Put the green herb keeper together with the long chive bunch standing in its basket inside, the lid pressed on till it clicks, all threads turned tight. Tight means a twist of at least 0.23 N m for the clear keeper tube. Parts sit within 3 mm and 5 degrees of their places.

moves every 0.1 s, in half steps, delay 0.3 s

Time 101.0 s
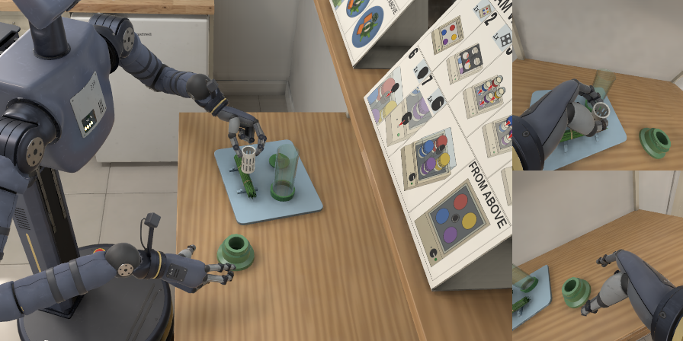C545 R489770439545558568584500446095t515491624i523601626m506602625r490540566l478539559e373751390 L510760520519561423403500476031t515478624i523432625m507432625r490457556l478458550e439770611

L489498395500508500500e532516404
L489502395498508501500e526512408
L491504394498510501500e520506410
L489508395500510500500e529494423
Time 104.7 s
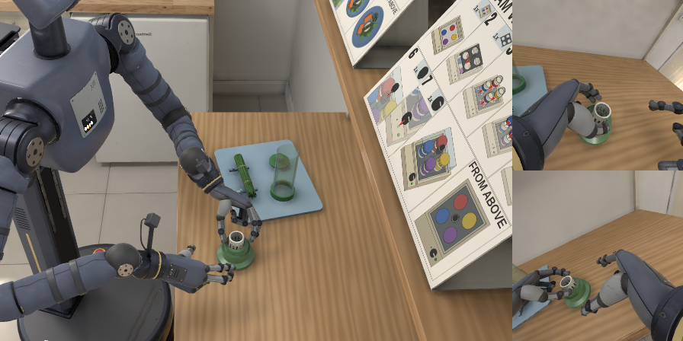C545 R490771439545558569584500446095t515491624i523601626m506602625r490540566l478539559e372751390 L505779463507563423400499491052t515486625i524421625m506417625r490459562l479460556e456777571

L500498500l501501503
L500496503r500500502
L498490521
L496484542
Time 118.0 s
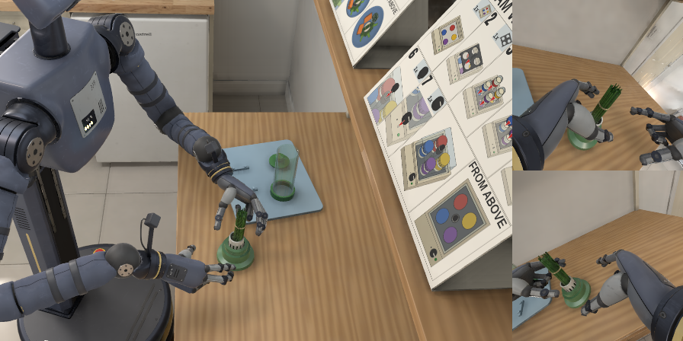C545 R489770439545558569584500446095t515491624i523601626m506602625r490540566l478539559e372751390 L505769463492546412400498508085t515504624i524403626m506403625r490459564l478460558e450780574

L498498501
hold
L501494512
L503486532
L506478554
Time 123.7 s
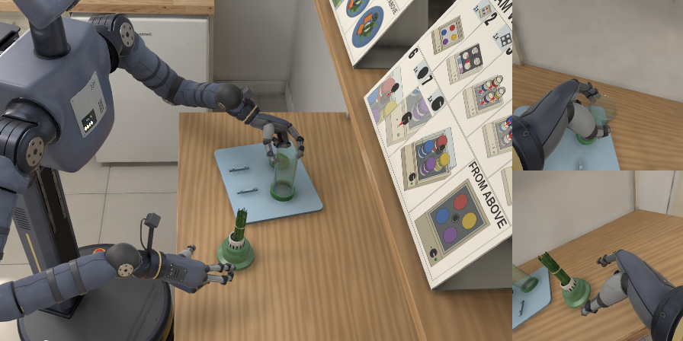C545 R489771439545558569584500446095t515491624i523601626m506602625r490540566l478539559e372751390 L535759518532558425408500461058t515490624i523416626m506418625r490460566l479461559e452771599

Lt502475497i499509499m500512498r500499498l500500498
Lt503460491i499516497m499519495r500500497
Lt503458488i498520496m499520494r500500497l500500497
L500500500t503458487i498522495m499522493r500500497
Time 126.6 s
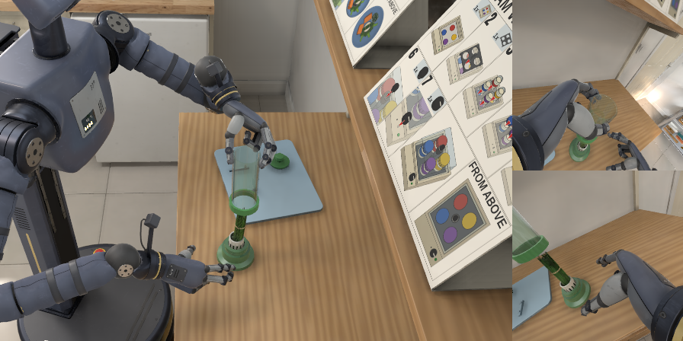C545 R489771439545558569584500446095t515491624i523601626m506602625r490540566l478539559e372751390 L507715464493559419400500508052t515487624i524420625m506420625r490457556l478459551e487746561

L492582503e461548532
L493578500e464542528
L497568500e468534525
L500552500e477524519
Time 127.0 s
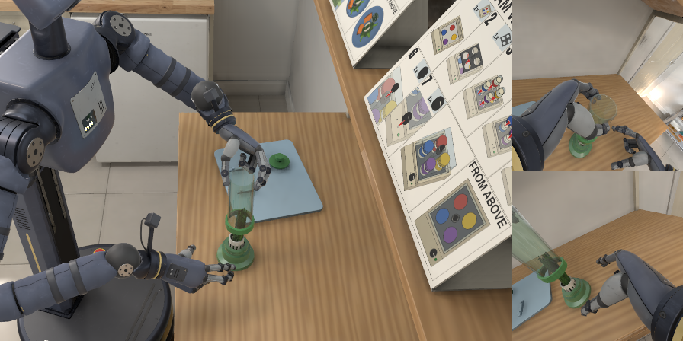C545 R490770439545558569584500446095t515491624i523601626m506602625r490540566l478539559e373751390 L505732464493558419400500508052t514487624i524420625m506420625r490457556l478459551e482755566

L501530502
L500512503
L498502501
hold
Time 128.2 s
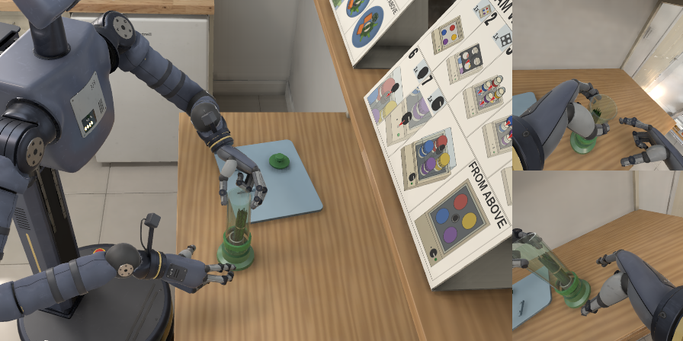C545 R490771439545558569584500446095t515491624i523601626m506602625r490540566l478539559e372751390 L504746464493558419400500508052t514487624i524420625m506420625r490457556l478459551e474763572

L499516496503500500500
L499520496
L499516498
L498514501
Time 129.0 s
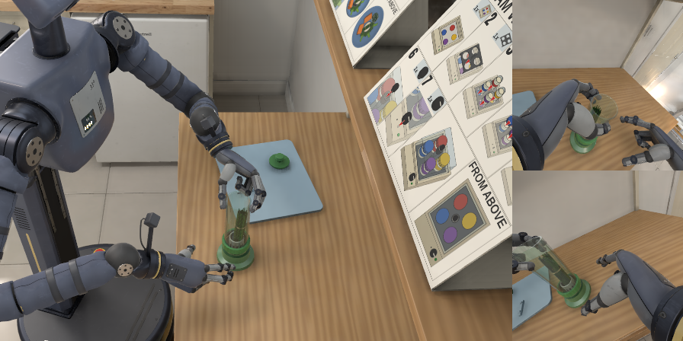C545 R489770439545558568584500446095t515491624i523601626m506602625r490540566l478539559e372751390 L504749463493559419400500508052t517487625i524420625m506420625r490457556l478459551e473764572

L503504500
L503498500
L503492498
L502488499
hold
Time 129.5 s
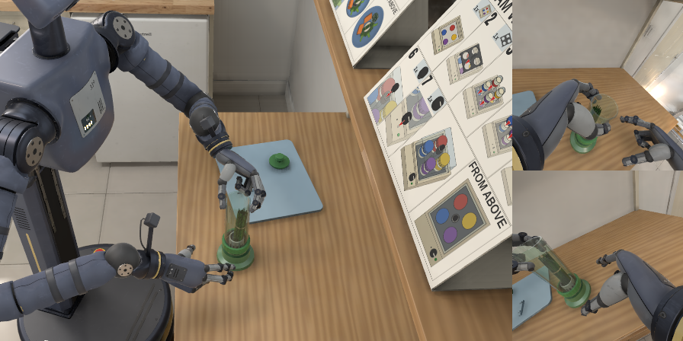C545 R489770439545558569584500446095t515491624i523601626m506602625r490540566l478539559e372751390 L504749463493559419400500508052t517488624i524420625m508420625r490457556l478459551e473764572

L498494501
hold
hold
L500506500
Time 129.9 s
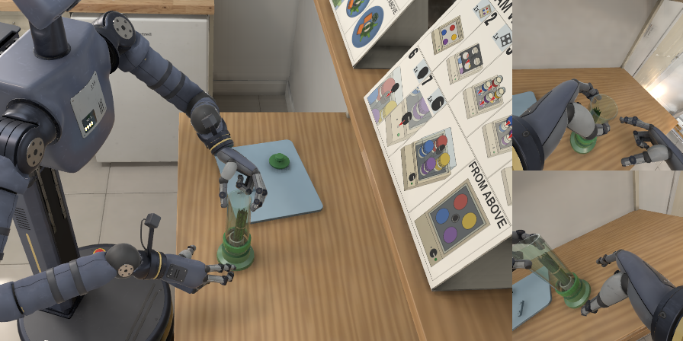C545 R490771439545558569584500446095t515491624i523601626m506602625r490540566l478539559e372751390 L504747463493559420400499508052t515487624i524420625m507420625r490457556l478459551e474763571

L501512502497500500500
L501516502
L501514502
L500510500
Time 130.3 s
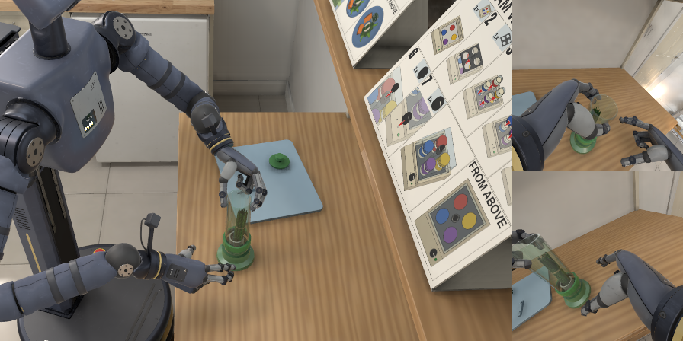C545 R490771439545558569584500446095t515491624i523601626m506602625r490540566l478539559e372751390 L504747463493559420400499508052t515487624i524420625m507420625r490457556l478459551e474764571

hold
hold
R507494503496494501500t500505500i501499499m500495500 Lt500478496i499511499m499511498
R515486504488488501500i501499499 L500502500t499500500i500501500m500501500
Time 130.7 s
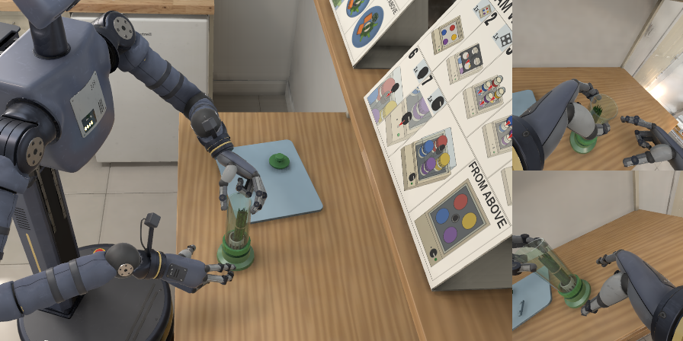C545 R489770439545558569584500446095t515491624i523601626m506602625r490540566l478539559e372751390 L505750463493558419400499508052t516487624i524420625m507420625r490457556l478459551e472765572

R523478505483484500500i500500499 Lt500502500i500499500m500499500
R529474506478480501500t500501500 Lt500502500i500497500m500497500
R531470510475476503500i500503498 L500500500t500502500i500496500m500496500
R531468510474476501500i501506498 Lt500508499i500492500m500492500r500501502l500501501
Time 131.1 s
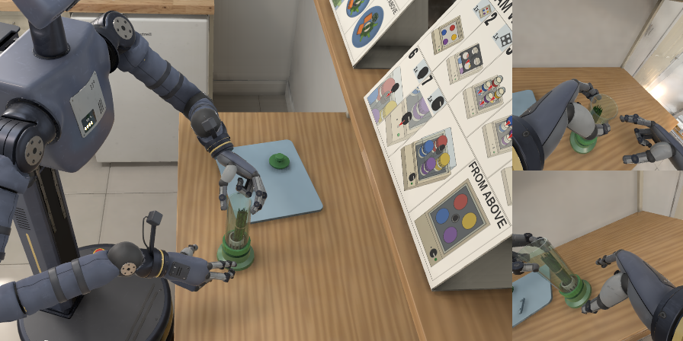C545 R491769440542560568586498449087t515495624i524597627m506598625r490540566l478539559e375749388 L505750463493558419400500508054t516488624i524419625m507419625r490457556l478459551e472765572

R531468510474476501500t500506501m500497500 L500498500t499514499i500486500m500485500r500500504l501502505
R530470511474476501500t501500500i501505498m500499500 L500498503t499518499i500484500m499480500r500501504l500501504
R526470513474476501500t500499500i500503498m500501500 L502500516i500490500m499487500r500503504l500501503
R524470517475476503500 L503506535t500506500i500494500r500503504l501501504e498496536
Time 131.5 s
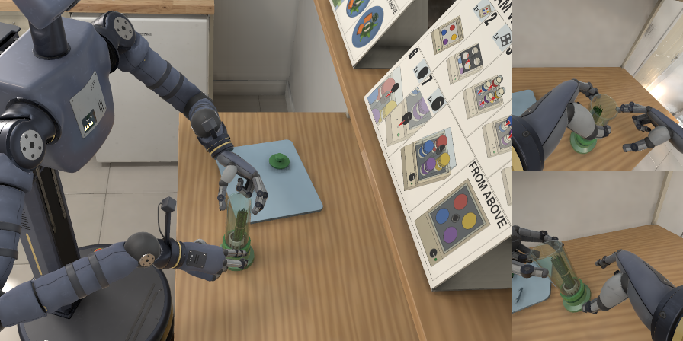C545 R497764441530572562593491465085t515496624i523595627m506597625r490540566l478539559e387744385 L505750463493558419400499508063t516493624i524414625m507414625r490457556l478459551e472765572

R519468521475474503500i500503498m500501500 L504512551r500501504l501501504e493498556
R516468523476474500500i500504498 L506518560r500499503e484500568
R515468524476476500500 L504536554t500499500r500500502
R510470525474476501500t500503500i500507498m500498500 L502554540r500500502l500500501
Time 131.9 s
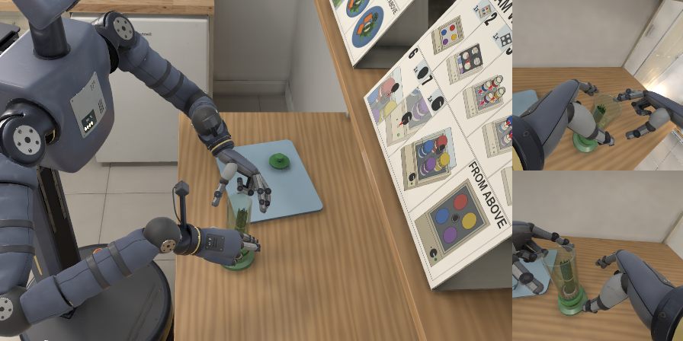C545 R502758444519583552598488485085t515497625i523596627m506597625r490540566l478539559e401742385 L505751466493559419400499508096t515511623i524398625m506396625r490460562l478461556e472765576

R507470527474476501500t500512501i500503499m500494500r500500498l500501499 L501570522
R504470529474476501500t501520501i500497501m500490500r500500497l501500497 L500578507
R500472532474476501500t500496500i501501499m500502500r500500501l500500501 L499582498497500500500
R499472533476476500500t500489499i501505498m500506500 L498580497e464520508
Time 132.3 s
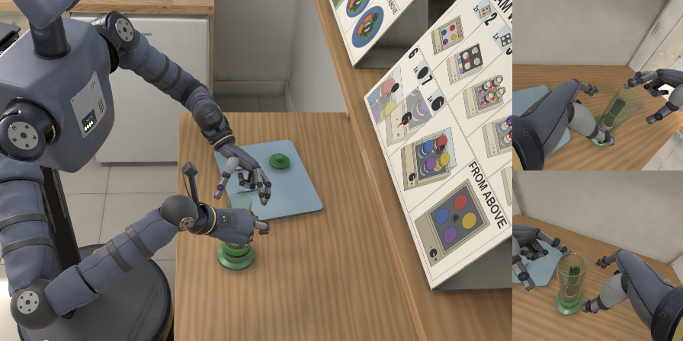C545 R505751448509592538599488506085t515497625i523596627m506597625r490540566l478539559e413738387 L506758477493558419400499508096t515510624i524398626m506396625r490460565l479461559e466766589

R497470534476476500500i501504498r500500502l500500502 L497572490e473518497
R497472534475476503500i500501499 L498560480e478518483
R497476534477478502500 L495544469e485518472
R498486531478480501500i500499500 L497528465e491516467
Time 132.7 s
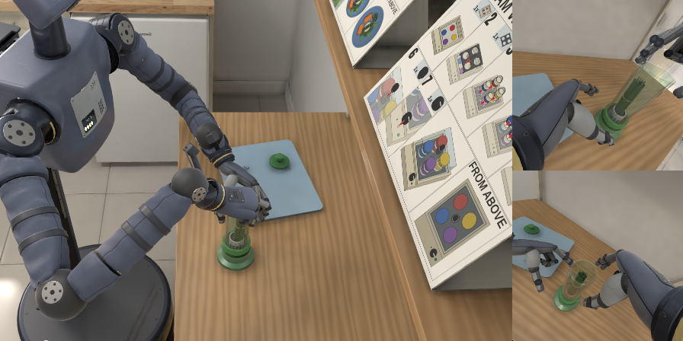C545 R505746454504598521596491526080t515501625i524597626m506595625r490540565l478539559e424734390 L506775478493557418400500508096t515510624i524398626m506396625r490460566l479461560e458771592

R497512520486486500500 L496520463e495516462
R499538508493492500500 L495518462e495514462
R500546503 L496516463e496510466
R500538500500492500500 L498512472
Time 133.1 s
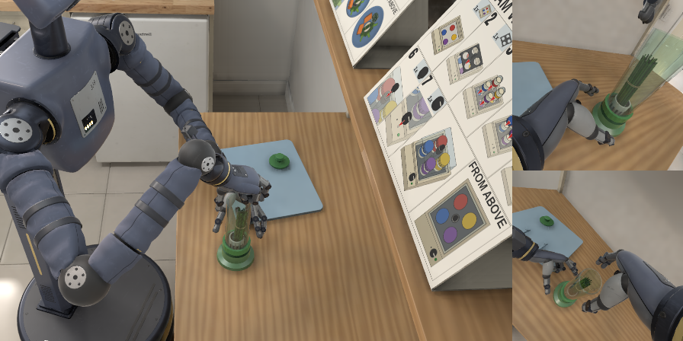C545 R504741461501600503591498542086t515497625i524598626m506597625r490540566l478539560e434728394 L505785472493557418400500508096t515510624i524398626m506396625r490460566l479461560e455774587

R500524500500458500500 L500506486
R500510500500422500500
R500500500500404500500
R500498500500400500500 L500500500
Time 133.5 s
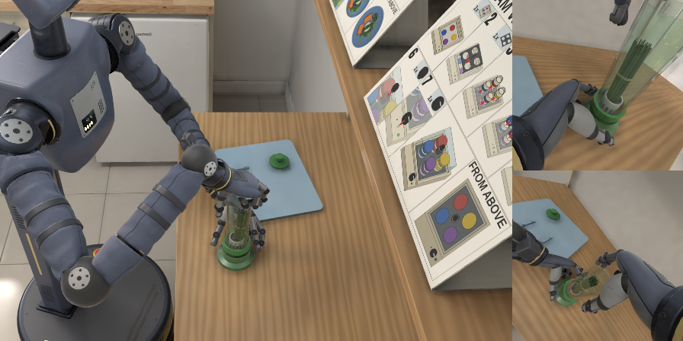C545 R504748462500600500589500546086t515496625i524597626m506597625r490540566l478539560e433731395 L504789465493557418400500508096t515510624i524398626m506396625r490460566l479461560e454777580

R503498500500398500500
R501498502500398500500
R501498502500398500500
R500500500500398500500
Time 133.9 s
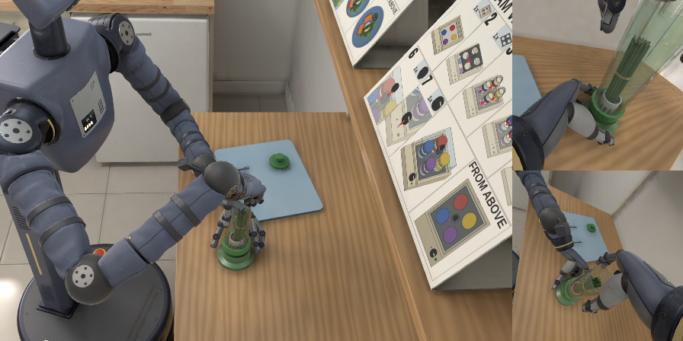C545 R504750462500600499541501591086t515496625i524597626m506597625r490540566l478539560e436731397 L504789464493557418400500508096t515510624i524398626m506396625r490460566l479461560e454777579

R498500501500398500500e559444552
R498500501500406500500e550420540
R502498499500442500500
hold
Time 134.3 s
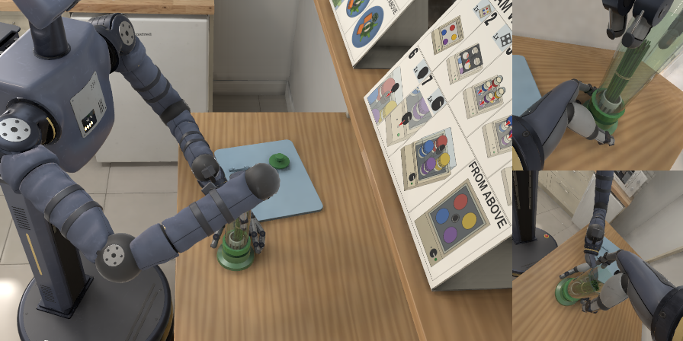C545 R504750462500600500477500597086t515496624i524597626m506597625r490540566l478539560e449727409 L504789464493557418400500508096t515510624i524398626m506396625r490460566l479461560e454777579

hold
R499500498499500498500
hold
R500500500
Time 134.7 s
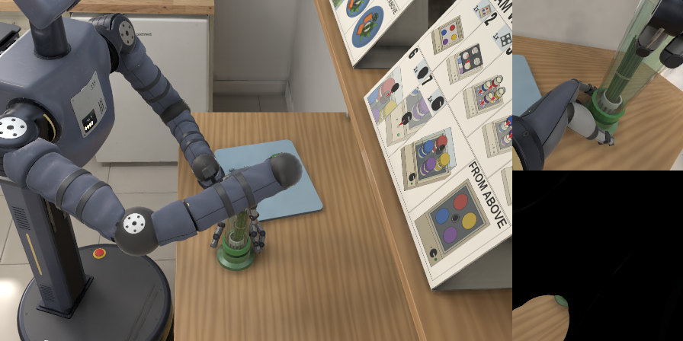C545 R504750462500600501429499571086t515496624i524597626m506597625r490540566l478539560e456717415 L504789464493557418400500508096t515510624i524398626m506396625r490460566l479461560e454777579

Re502494499
hold
Rt500505500i500496500m500495500 Lt500492501i500503500m500505500
Re500490497 Li500503500
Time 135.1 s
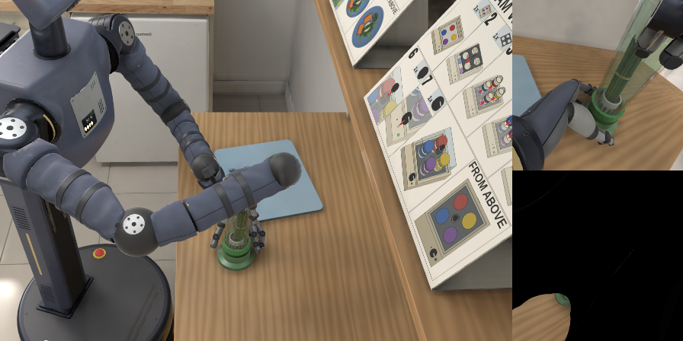C545 R504750462500600500429500571086t515496624i524597626m506597625r490540566l478539560e456717414 L504789464493557418400500508096t515510624i524398626m506396625r490460566l479461560e454777579

Ri500496500m500495500 Lt500493500i500501499m500505500
Rt500504500i500496500m500495500 Lt500495500i500497498m500505500
R500500500t500504500i500496500m500495500 L500500500t500495500i500496498m500505500
Rt500504500i500496500m500495500 Lt500494500i500494498m500505500
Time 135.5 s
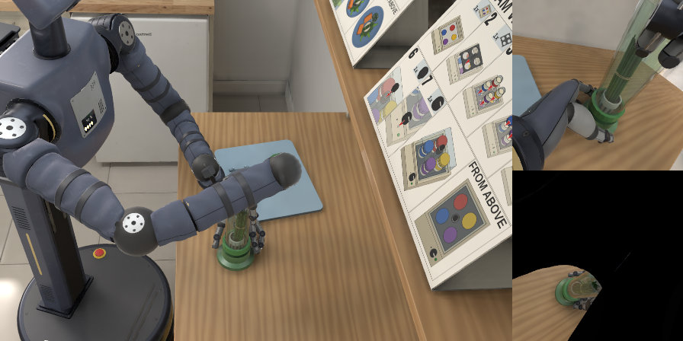C545 R504750462500600500429500571078t515500625i524594626m506594625r490540566l478539560e456715414 L504789464493557418400500508086t515504624i524403627m506400625r490460566l479461560e454777579

Rt500504500i500496500m500495500 Lt500495500i500491498m500505500
Rt500504500i500496500m500495500 Lt500495500m500505500
Rt500504500i500496500m500495500 Lt500495500m500505500
Rt500504500i500496500m500495500 Lt499500500m500505500
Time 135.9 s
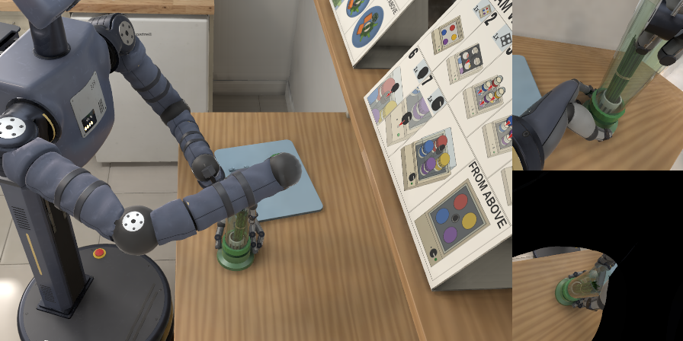C545 R504750462500600500429500571069t515505625i524589626m506588625r490540566l478539560e456715414 L504789464493557418400500508076t515497624i523405627m506406625r490460566l479461560e454777579

Rt500504500i500496500m500495500 Lm500505500
Rt500504500i500496500m500501500 Lt500493500i500501500m500503499
Rt500504500i500495500m500501500 Lt501475498i500510503m500510499r500500498l500499498
Rt499500500i500500499m500499500 Lt503460493i499517503m500517497r500500497l501500497
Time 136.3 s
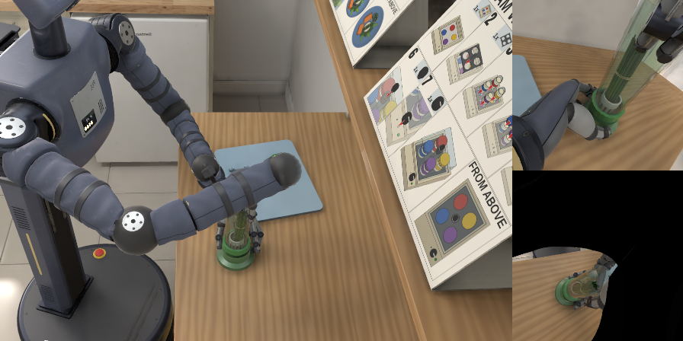C545 R504750462500600500429500571058t515510625i524583626m506582625r490540566l478539560e456715414 L504789464493557418400500508074t515494624i523398626m506412625r490460566l479461560e454777579

Rt500515498i499493499m500491498r500500499l501500499 Lt503458490i499517502m500520496r500500497l501499497
Rt502532494i499487498m500484496r500500497l501500497 Lt504459490i499513501m500525495r500500497l501499497
Rt504542488i498480497m500480494 Lt503459489m499526494r500500497
Rr500500497l501500497 Lr500500497l500500498
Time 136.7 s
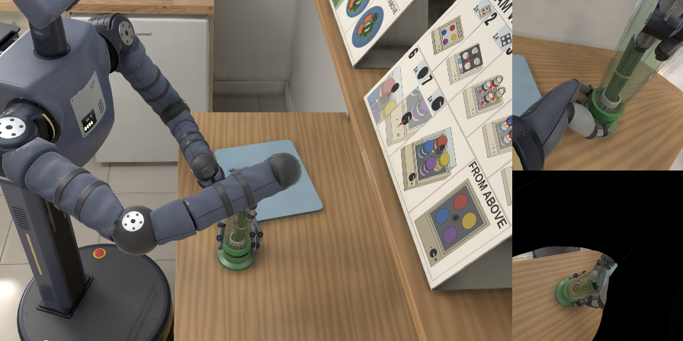C545 R504750461500600500429500571056t515510625i524581625m506582626r490540566l478539560e456715414 L504789464493557418400500508064t515489625i523409628m506411625r490460564l479461557e454777579

Rt504543487i498479496m499478494r500500497l501500497 Lr500500497l500500498
hold
Rt504542487r500500497l500500498 Lr500499497l500499498
Rr500501497l500500498
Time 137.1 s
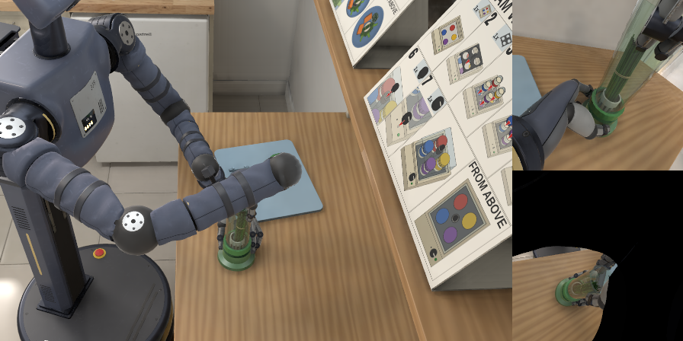C545 R504750461500600500429500571052t515513624i524579625m506580625r490540562l479539556e456715414 L504789464493557418400500508063t515489625i523410628m505412625r490460560l479460554e454777579

hold
Rr500501498l500501498 Lr500499499l500499499
hold
R501500502500522500500
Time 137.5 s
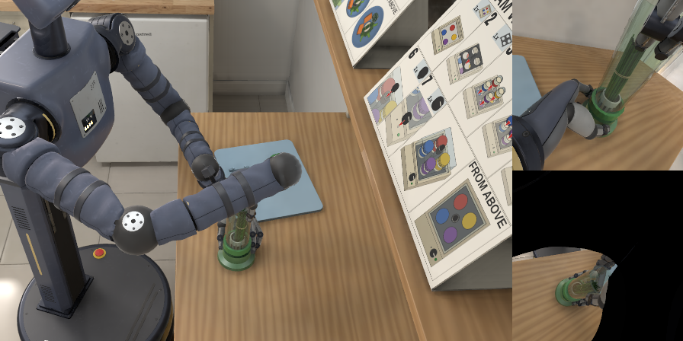C545 R504750461500600500429500571051t515513624i524579625m506580625r490540559l479539553e456715414 L504789464493557418400500508063t515489625i522410628m505412625r490459557l478459552e454777579

R501500502500562500500r500501499l500501499 Lr499499499
R499500498501590502500e447514432
R498502497501600502500
R497500500500600500500r499501499l500501500
R498500501500600500500
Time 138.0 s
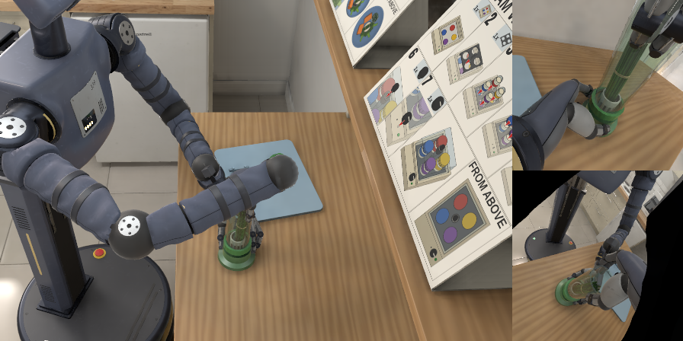C545 R505750462501600500445501584051t515513624i524579625m506580625r490541557l479540552e453716410 L504789464493557418400500508063t515489625i522410628m505412625r490458556l478458551e454777579

R500500500502600499500e437492446
R499500498502598499500
R497500500499594498500
R498500501499592498500e480494485
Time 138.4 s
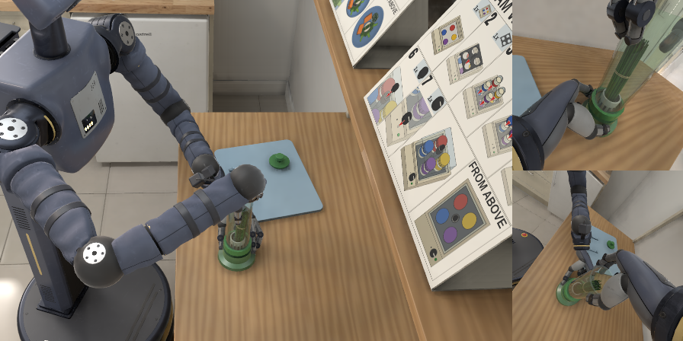C545 R504750462499600499516501599051t514513624i524579625m506580625r490542556l478542551e440718396 L504789464493557418400500508063t515489625i522409628m505412625r490457556l478458551e454777579

R500502500500594500500e497508500
R499502498500598500500
R499500498498600501500
R500500500498600501500
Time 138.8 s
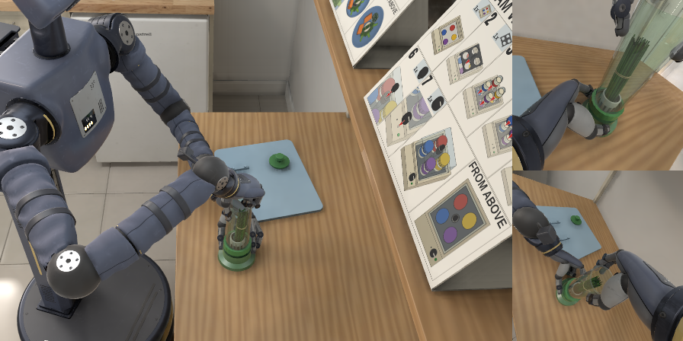C545 R504750462500600500576500565051t514513624i524579625m506580625r490542556l478542551e432715389 L504789464493557418400500508063t515489625i523410628m506412625r490457556l478458551e454777579

R500502500498602501500e562490549
R500502500497602502500
R498502501497600502500e571474570
R498502501497600502500e567440570
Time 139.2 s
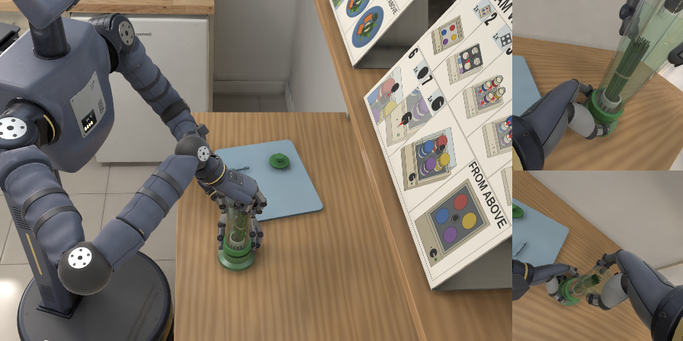C545 R504750462500600501600500498051t514514624i524579625m506580625r490542556l478542551e437716393 L504789464493557418400500508063t515489625i523410628m506412625r490457556l478458551e454777579

R497502500498602504500e558416569 Le497496500
R497502500498602504500e550412575
R497500500498602504500e540418574 Le504506499
R498500501498600504500e531422576
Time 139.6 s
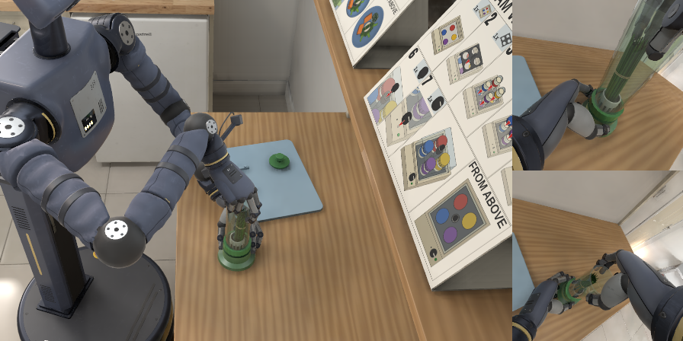C545 R505750462501600501579500438051t514514624i524579625m506581625r490542556l478542551e451710406 L504789464493557418400500508063t515489625i523410628m506412625r490457556l478458551e454776579

R497502500500600503500e525430573
R497500500500600503500e515436570
R500500500500590503500e508448560
R500500500500552500500
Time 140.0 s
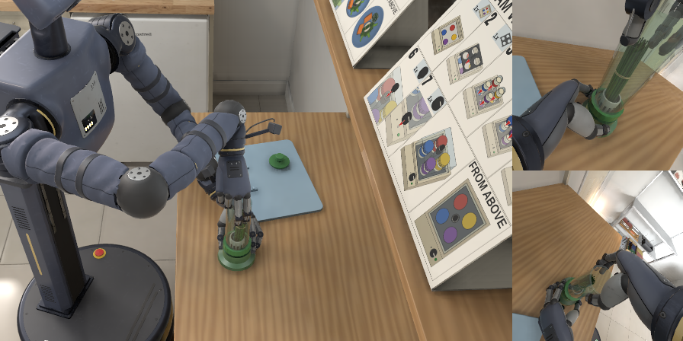C545 R505751462501600500506500400051t516514624i524579625m506580625r490542556l478542551e459692421 L504789464493557418400500508063t515489625i523410628m506412625r490457556l478458551e454777579

hold
hold
hold
Rt501528494i498486498m500485497r500501500
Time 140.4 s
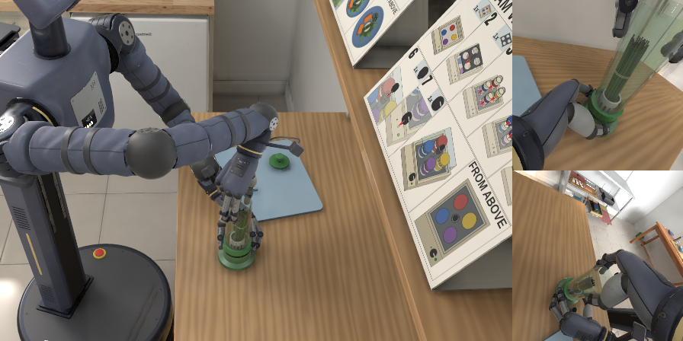C545 R505751462500600500449500414051t516513624i524579625m506580625r490542556l478542551e462682433 L504789464493557418400500508063t515489625i523410628m506412625r490457556l478458551e454777579

Rt500507500i500497500m500496500r500501500
Rt500499500i500501500m500501500r500499500
Rt500498500i500502500m500502500r500499500
Rt500498500i500504500m500504500
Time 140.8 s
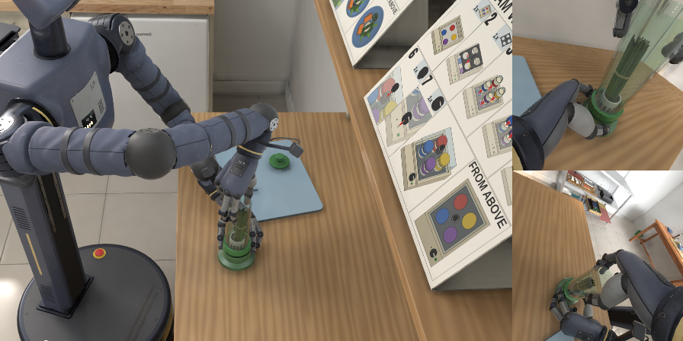C545 R504751462500600500448500414052t516513624i524579625m506580625r490543556l478542551e462682433 L504789464493557418400500508063t515489625i523410628m506412625r490457556l478458551e454777579

Rt499495499i500505500m500505500r500500501l500500501
Rt499490499i500511500m500509500r500500503l501498503
R502500499500500500500t499494500i500506500m500505500r500499503l500499503
Rt499498500r500499507l501498505
hold
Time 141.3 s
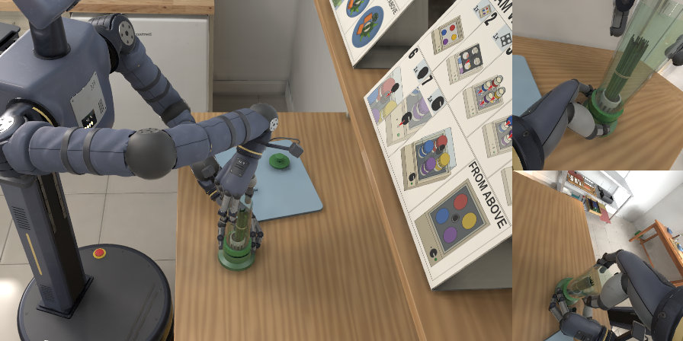C545 R504751462500600500449500414061t516508624i524584625m506584626r490542557l478542551e462682433 L504789464493557418400500508063t515489625i522410628m505412625r490457556l478458551e454777579

R500498500500488500500t500502500l500500503e496482505
R500500500500450500500r500500502l500500502e487458502
R500500500500416500500r500500502
R500498500500402500500l501500501
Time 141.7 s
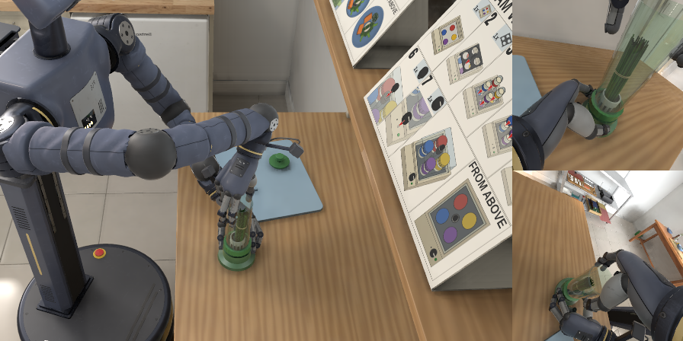C545 R504751462500600500449500414072t515503624i524590625m506590626r490541562l478539556e462682433 L504789464493557418400500508063t515489625i522410628m505412625r490457556l478458551e454777579

R500498500500402500500l501500501
R500500500500402500500
R500500500500400500500
R500498500500400500500
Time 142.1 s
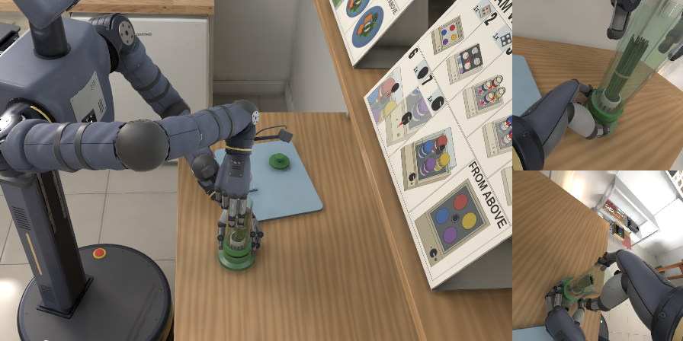C545 R504751462500600500498500400071t515504624i524590625m506590626r490541566l478539559e458675429 L504789464493557418400500508063t515489625i522410628m505412625r490457556l478458551e454777579

R499500498500402500500e449496428
R499502498500402500500
R500500500502400499500
R500500500503400500500e439518428
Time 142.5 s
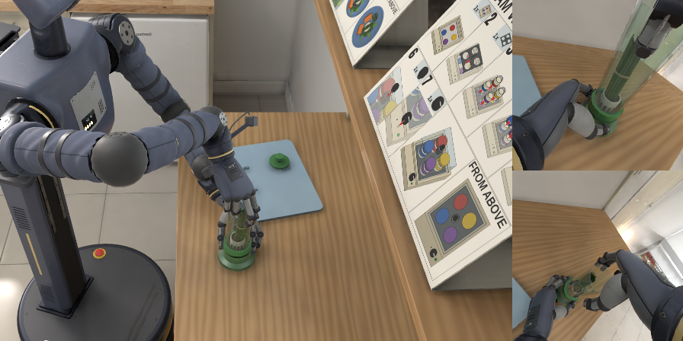C545 R504751462500600500567500425071t515504624i524590625m506590626r490541566l479539559e450672416 L504789464493557418400500508063t515489625i522410628m505412625r490457556l478458551e454777579

R500500497503404500500
R502500499502416499500
R502502499502426499500
R502500499500430500500
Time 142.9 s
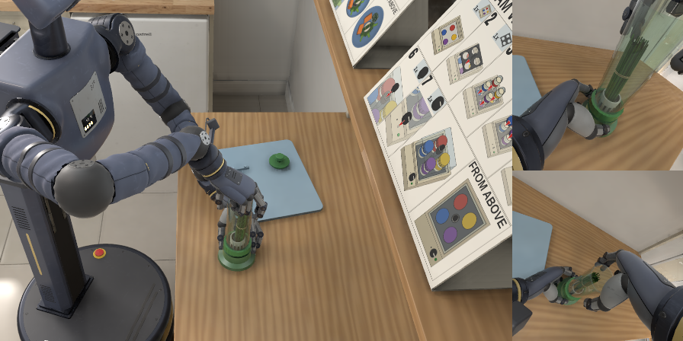C545 R504751462500600499600500490071t515504624i524590625m506590626r490541566l479539559e438675400 L504789464493558418400500508063t515489625i522410628m505412625r490457556l478458551e454777579

R503498498500434500500
R504500499503436500500e499564478
R502502499501432502500e507594478
R500502497500424500500e515592490
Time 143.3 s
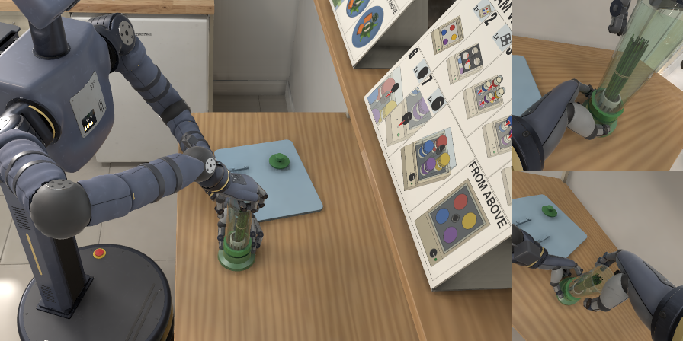C545 R504751462500600499588500547071t515504624i524590625m506590626r490541566l479539559e431679393 L504789464493557418400500508063t515489625i522410628m505412625r490457556l478458551e454777579

R500500497500418500500
R500502500500410500500 Lt502460489m501525495
R501502502500404500500
R501500502500400500500e564522555
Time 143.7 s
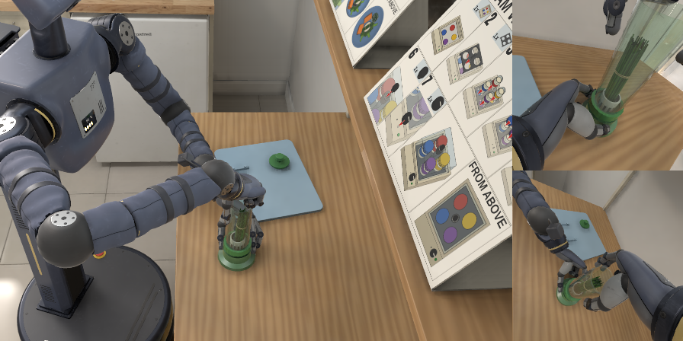C545 R504751462500600500554500584071t515504624i524590625m506590626r490541566l479539559e433694390 L504789464493558418400500508063t515489625i522410628m505412625r490457556l478458551e454777579

R501500502500400500500
R501500502499400498500e566504573
R500502500497404500500
R500500500498436501500
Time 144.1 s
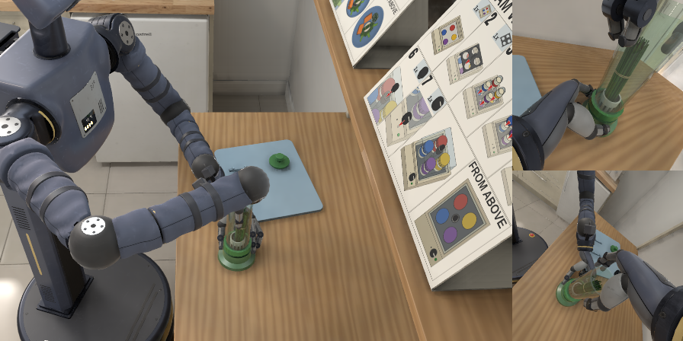C545 R504751461500600500487500599071t515504624i524590625m506590626r490541566l479539559e444703398 L504789464493558418400500508063t515489625i523410628m506412625r490457556l478458551e454777579

R500500500498474501500
hold
hold
Rt500505500i499496500m500497499
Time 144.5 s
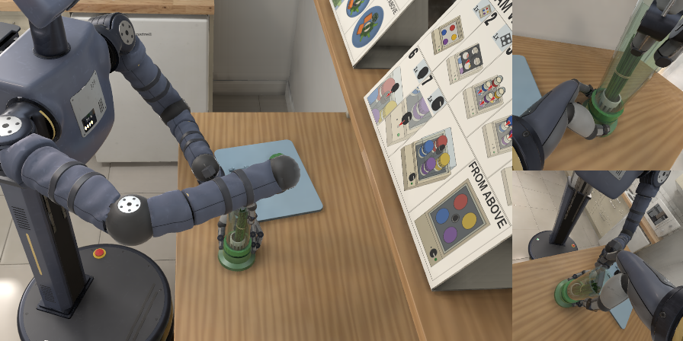C545 R504751462500600501431499572071t515504624i524590625m506590626r490541566l479539559e455704412 L504789464493557418400500508063t515489625i523410628m506412625r490457556l478458551e454777579

Rt500506500i499495500m500495499
Rt500506500i500495500m500495500
Rt499501500i500495500m501495500
R500500500i500495500m501495500
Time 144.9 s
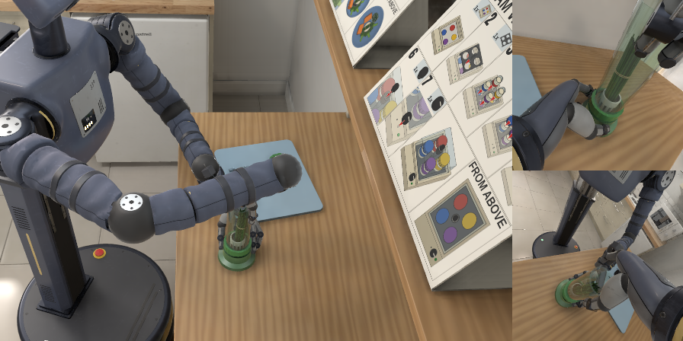C545 R504751462500600501429499571069t515505624i524589625m506589625r490541566l479539559e455704412 L504789464493558418400500508063t515489625i523410628m506411625r490457556l478458551e454777579

Ri500495500m500495500
Ri500495500m500495500
Ri500495500m500495500
Ri500495500m500501500
